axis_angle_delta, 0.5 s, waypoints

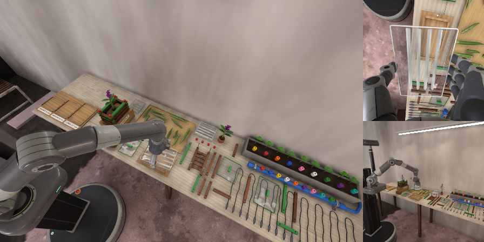R 556 418 235, 0 0 -100, 8 100 0, 125, tips 0 -77 177, 30 71 178, 0 71 178, -30 71 178. Base. Camera 734 48 1139, -10 58 -81, 96 26 6

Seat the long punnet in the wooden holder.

position: 0.1 0.0 0.0; gripper: 11.0; thumb: 0.0 0.7 0.1; index: 0.0 -0.5 0.1; middle: 0.0 -0.5 0.1; ring: 0.0 -0.5 0.1
base: -11.6 0.0 0.0
